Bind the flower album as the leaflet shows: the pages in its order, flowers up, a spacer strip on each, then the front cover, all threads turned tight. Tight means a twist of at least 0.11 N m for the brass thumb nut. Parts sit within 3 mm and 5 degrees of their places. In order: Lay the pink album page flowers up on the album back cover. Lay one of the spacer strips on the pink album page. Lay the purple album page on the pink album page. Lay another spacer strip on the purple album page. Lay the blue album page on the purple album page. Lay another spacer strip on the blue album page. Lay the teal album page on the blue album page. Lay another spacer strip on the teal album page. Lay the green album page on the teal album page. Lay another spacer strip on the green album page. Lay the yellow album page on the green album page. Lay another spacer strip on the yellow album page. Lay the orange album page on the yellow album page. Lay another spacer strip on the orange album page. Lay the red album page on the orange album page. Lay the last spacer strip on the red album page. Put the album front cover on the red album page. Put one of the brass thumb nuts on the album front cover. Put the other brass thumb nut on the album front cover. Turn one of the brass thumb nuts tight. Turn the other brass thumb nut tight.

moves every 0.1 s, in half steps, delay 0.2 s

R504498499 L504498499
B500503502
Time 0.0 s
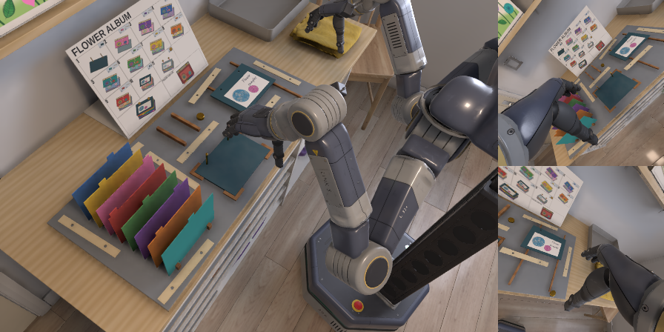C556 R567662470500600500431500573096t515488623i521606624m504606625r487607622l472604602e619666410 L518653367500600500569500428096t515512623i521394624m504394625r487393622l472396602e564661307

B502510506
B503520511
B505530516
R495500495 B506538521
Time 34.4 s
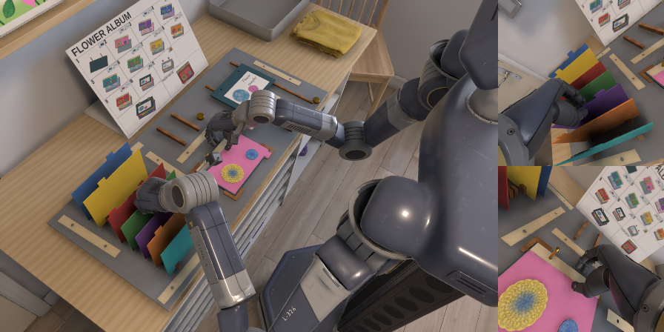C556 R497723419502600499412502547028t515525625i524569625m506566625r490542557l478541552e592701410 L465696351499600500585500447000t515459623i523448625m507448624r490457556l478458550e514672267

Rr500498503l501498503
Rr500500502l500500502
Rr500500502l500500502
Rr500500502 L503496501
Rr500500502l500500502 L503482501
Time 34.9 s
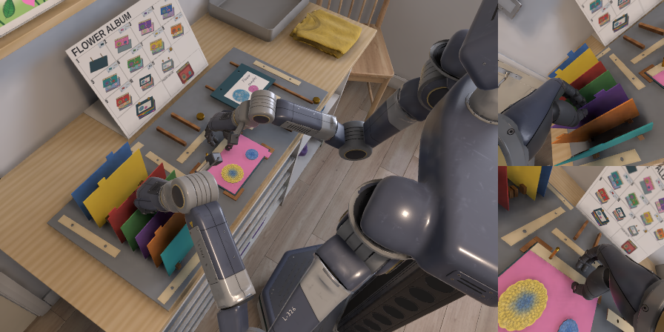C556 R497723419502600499412502547030t515524624i524569625m506569625r490539563l479539557e592701410 L465696351499600500585500447000t515459623i523448625m507448624r490457556l478458550e514672267

R503496501 L505464504e481476500
R503484501r500501501 L515446517
R503466501r500501501 L526436533
R503444501 L539442558
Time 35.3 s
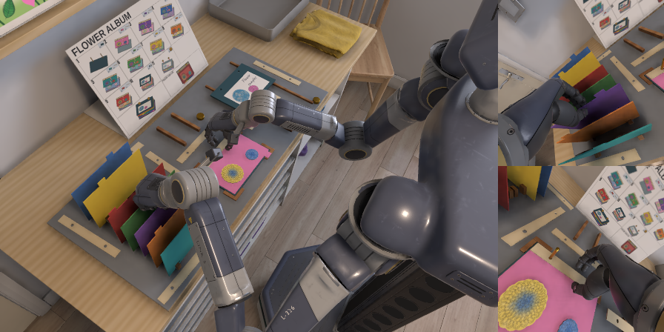C556 R497723419502600499412502547030t515524624i524569625m506569625r490539565l478539559e592701410 L466691351499600500585500447000t515459623i523448625m507448624r490457556l478458550e513669267

R505426504500502500500e469482519 L550454577e443464567
R515432524500512500500 L556466585e444466577
R526448545500524500500 L558472589e452470589
R533468557500530500500 L561480589e461474595
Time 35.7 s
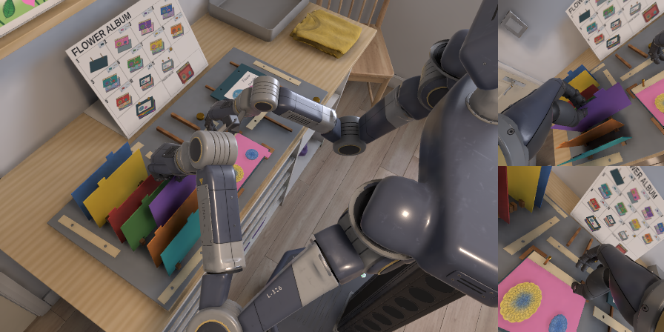C556 R497710420502600499412502548030t515524624i524569625m506569625r490540566l478539559e587699412 L475680365499600500585500447000t515459623i523448625m507448624r490457556l478458550e502662277

R538484564500534500500 L562488588e470478599
R539492566500536500500 L564494580505500508500e482490589
R539492566500536500500 L565498566512500519500e492500566
R538494564502536499500 L556502536518500524500e501504539
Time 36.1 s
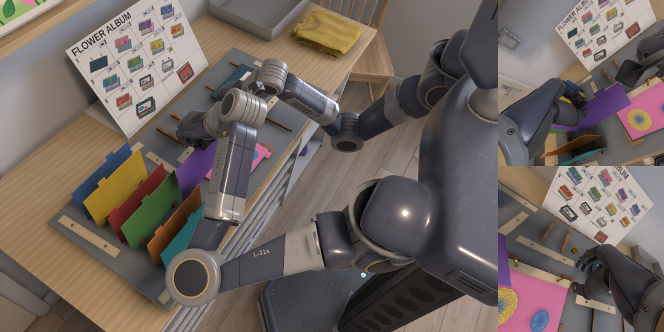C556 R504704433501600499427502568030t515524624i524569625m506569625r490540566l478539559e586698415 L487676385499600500585501447000t515459623i523448625m507448624r490457556l478458550e493656297

R538496564502534499500 L545504512521500529500
R538496564502534499500 L538508500520502532500
R536498562502536499500 L537510498520502532500
R536500565500536500500 L536512501520500532500t504467481
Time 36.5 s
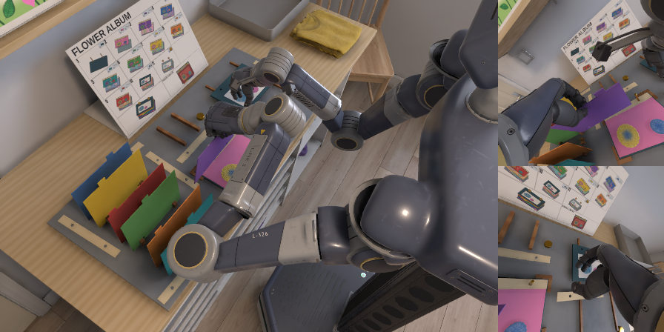C556 R512703448501600499448501585030t515524624i524569625m506569625r490540566l478539559e587698416 L498677393478597514582526449000t515459623i523448625m507448624r490457556l478458550e492657307

R536500565500536500500 L534516502519500531500e506512517
R537498567502536499500 L534518502519500531500e504508521
R538498564502534499500 L532520501520500532500e506510529
R538500564500536500500 L530524503520500532500e510516534
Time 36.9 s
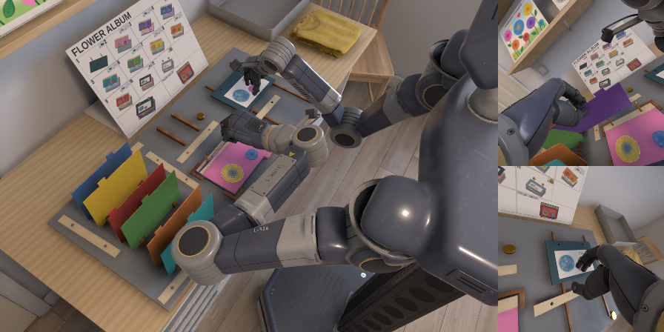C556 R520703462501600499473501596030t515524624i524569625m506569625r490540566l478539559e587698419 L504680393456586528572552454000t515459623i523448625m507448624r490457556l478458550e493660309

R536500562500536500500 L529526505520500532500e516532530
R538502564503536501500 L529528505522500531500e528552515
R538508564503534501500 L526530505522500531500e535562504
R536512565500534500500 L525532506520500532500e538562497
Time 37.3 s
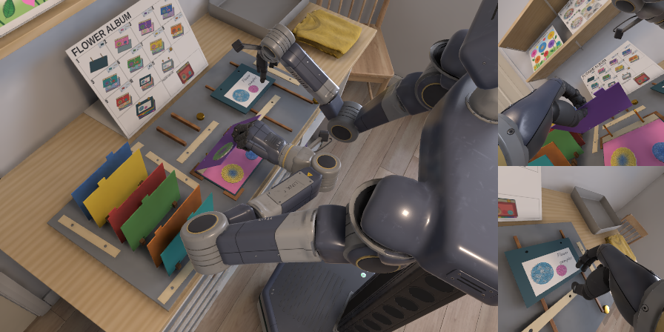C556 R528703477500600499501501600030t515524624i524569625m506569625r490540566l478539559e586696422 L510685395437567540557574464000t515459623i523448625m507448624r490457556l478458550e496664316

R535518563500536500500 L522534510520500532500e542562492
R536526562502536499500 L521536511520500532500e545558489
R536532562502534499500 L518538510520500532500e546554490
R533530557503532501500 L515536509521502529500e544546491
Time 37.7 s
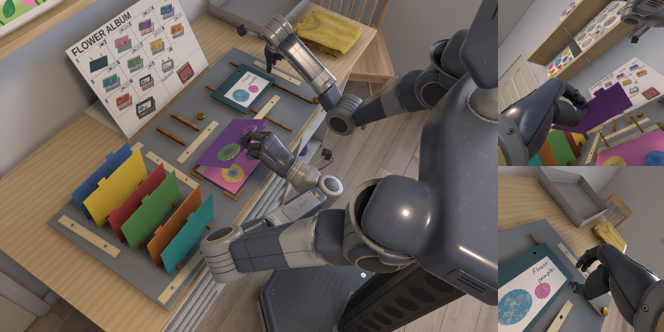C556 R535707491500600499528501596030t515524624i524569625m506569625r490540566l478539559e585693427 L515692397424543548536590477000t515459623i523448625m507448624r490457556l478458550e504678316

R529526550501530502500 L514532510517502527500e542540495
R522518538500522500500 L511524507513500520500e534530498
R516512525502514499500 L508516505507500512500e523518500
R509504511 L503506501504500507500e512508500
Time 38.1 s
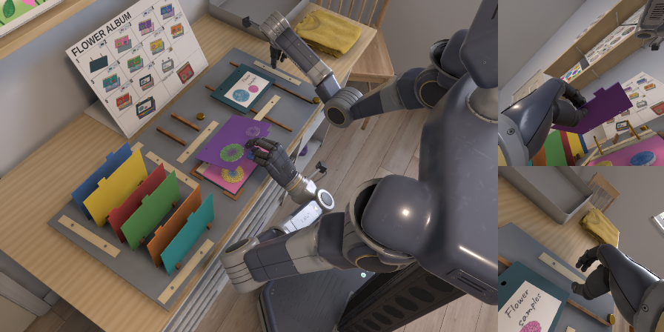C556 R542713504500600499550501587030t515524624i524569625m506569625r490540566l478539559e584690431 L518699400417519553515598490000t515459623i523448625m507448624r490457556l478458550e514689315

hold
R501498497500500500500
hold
hold
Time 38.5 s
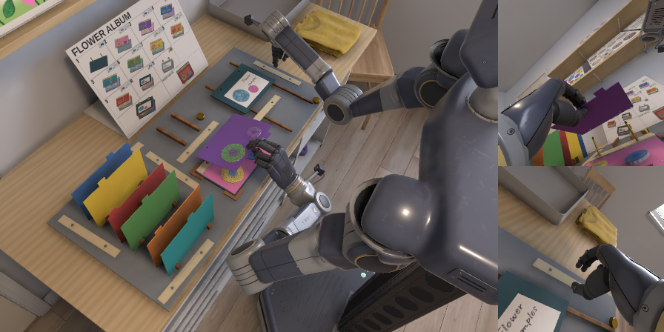C556 R544715507500600500553500585030t515524624i524569625m506569625r490540566l478539559e584689433 L518700400416513553511599492000t515459623i523448625m507448624r490457556l478458550e518692315

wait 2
R500498496
L500498496t503468482m498518489
R500498496
hold
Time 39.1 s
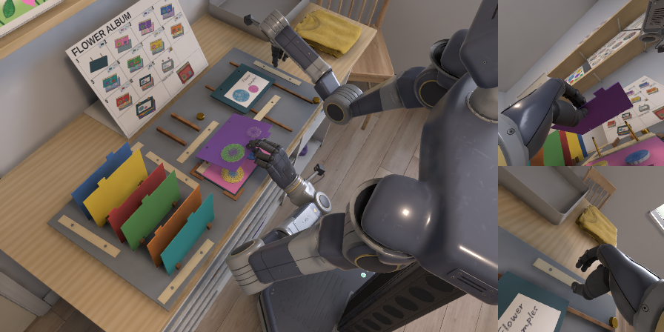C556 R544715507500600499553500585030t515524624i524569625m506569625r490540566l478539559e584689433 L518700400416514553511599492000t515459623i523448625m507448624r490457556l478458550e518692315

Lm499517490
hold
R502506499 L501504497501500502500
R501520497 L502516499504500507500e512510497
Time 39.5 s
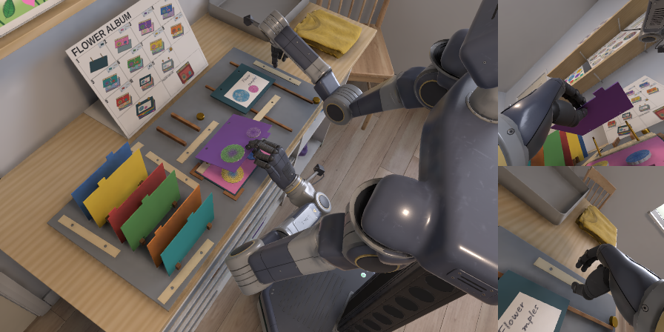C556 R543715506500600500553500585030t515524624i524569625m506569625r490540566l478539559e584689433 L518700400416514553511599492000t515459623i523448625m505448625r490457556l478458550e518692314

R501530497 L503524498505500511500e525520494
R501534497 L505528497503500512500e531522490
R501534497501502502500 L503526498505500511500e535522492
R502530496 L503524498505498511500e531520497
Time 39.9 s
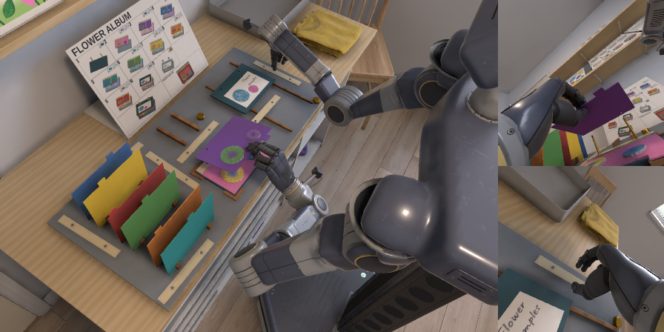C556 R543719506500600499553500585030t515524624i524569625m506569625r490540566l478539559e584690432 L518703400416509553507600494000t515459623i523448625m506448625r490457556l478458550e520694314

R502520496500500500500 L503520498503500508500e525514499
L502512499e518510496
Rt500504500i500496500m500495500 L502508499e515508493
Le512508493
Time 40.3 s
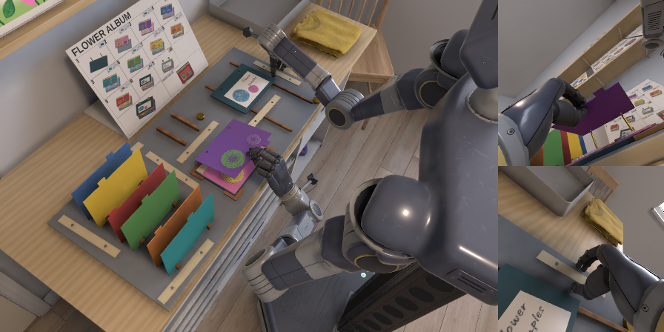C556 R543725506500600500554500584030t515524624i524569625m506569625r490540566l478539559e585691430 L519708400415500553499600497000t515459623i523448625m506448625r490457556l478458550e527698313

R499502498t500504500i500496500m500495500 L499502498
Rt500504500i500496500m500494499 L499502498e511506491
Ri500496500m500494500 L498502497e514508489
Rt500504500i500496500 L500500496t504469483m498518489e513506490
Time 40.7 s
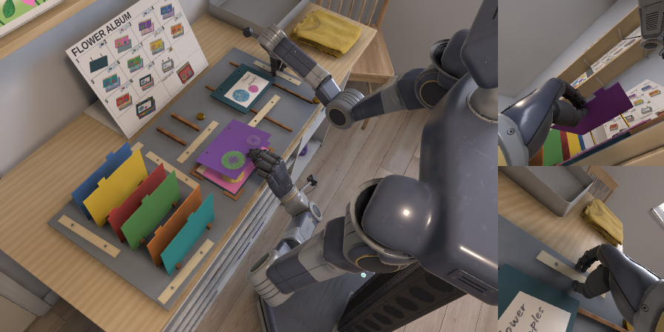C556 R544725506500600500554500584023t515528624i524565625m506567626r490540566l478539559e585691431 L519709400415500553499600497000t515459623i523448625m506448625r490457556l478458550e530699311

Rt501503500i500495500m500495500 L502498496e511506491
Rt501504500i500495500m500495500 L505498497e514506492
Rt500499500i500494500m500499500 L504500500e511506495
Ri500493499 L504500500
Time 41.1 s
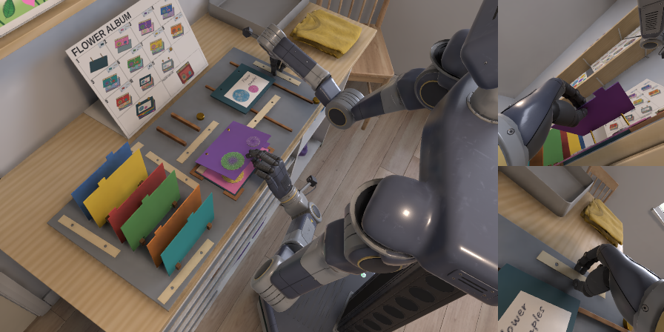C556 R543725506500600500554500584015t515531624i524562626m506561626r490540566l478539559e585691431 L519710400415501553499600497000t515459623i523448625m507448625r490457556l478458550e533701308

Rt500502500i500498499m500498499 L503500501
Rt501507498i499496498m500496498r500500499l501501499 L501500502
Rt501509498i499496498m500495498r500500497l501500497
Rl501500497 L499500498m498518488
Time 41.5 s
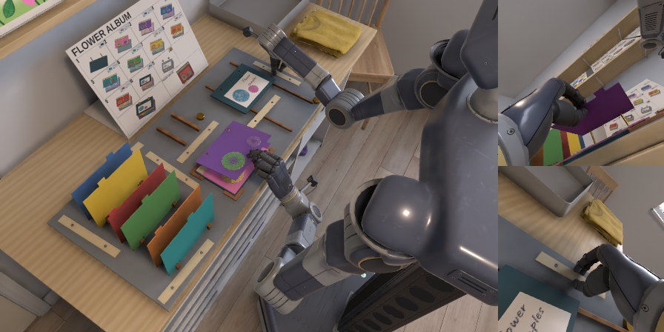C556 R543725506500600500554500584012t515531624i524558626m506559625r490540566l478539559e585691431 L519710400415501553499600497000t515459623i523448625m507448625r490457556l478458550e534702308

Rr500500497 L499502498
Rr500500497l500500498 L501504497
Rl500500498 L502504496
Rr500500497l500501498
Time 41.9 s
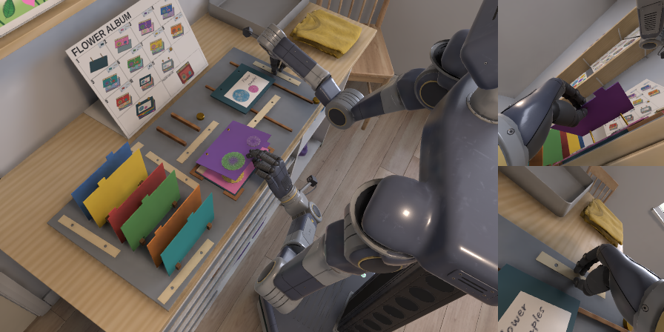C556 R543725506500600500554500584007t515535624i524556625m506558625r490540563l479539556e585691431 L519710400415501553499600497000t515459623i523448625m506448625r490457556l478458550e534702308

hold
Lt503469483m499517489
Rr500501498l500501499
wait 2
Rr500502499l500501499 L502502499t501483493i498510496m499509495
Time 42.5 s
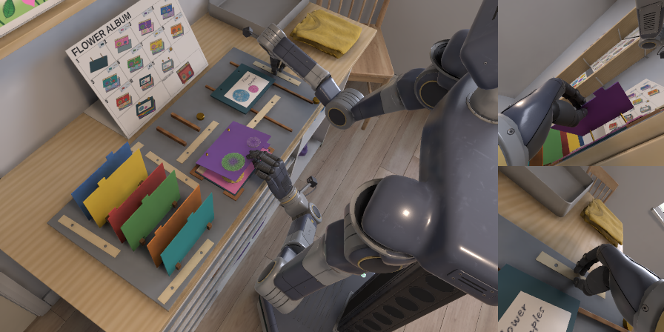C556 R543725506500600500554500584007t515535624i524556625m506558625r490541558l479541553e585691431 L519711400415501553499600497000t515459623i523448625m506448625r490457556l478458550e534702308

L502508499t500499500i500500501m500501500
L501512497t500501500i500499500m500499500
L501514497t500502499i500498499m500498499
L502512499498500497500t500503499i500496499m500497499
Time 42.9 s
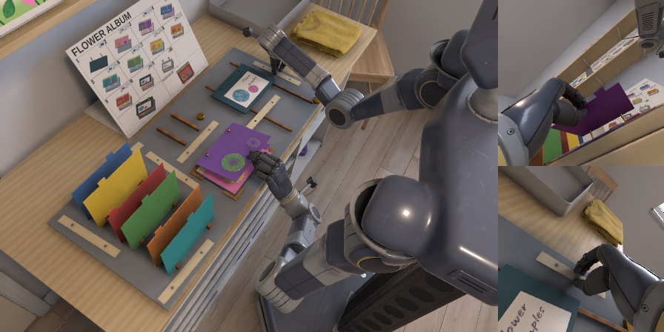C556 R543725506500600500554500584007t515535624i524556625m506558625r490542557l478542552e585691431 L519712400415501553499600497000t515460624i523447626m506447625r490457556l478458550e535702308

R501500497 L500508500497500492500t500506500i500492500m500492500r500501502l500501501
R501488497 L497506499495500489500t500507501r500503503l501502505
R500472496 L498506501495500489500r500502506l500501504
R493454485500494500500 L497506499495498489500r500501504l501502504
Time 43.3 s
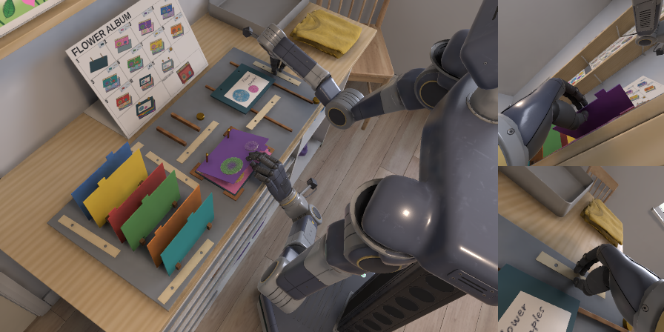C556 R543725506500600500554500584007t515535624i524555624m506558625r490543557l478542552e585691431 L519715400415505553503600496010t515466623i523441625m506441625r490458557l478459551e536702308

R486448471499486498500 L502506496496500490500m500499500l501501504
R476450451497476499500 L513502490r500500502l501501504
R467454436496468500500 L526498481499500498500r500500502
R461456430496466500500 L540498473r500500502
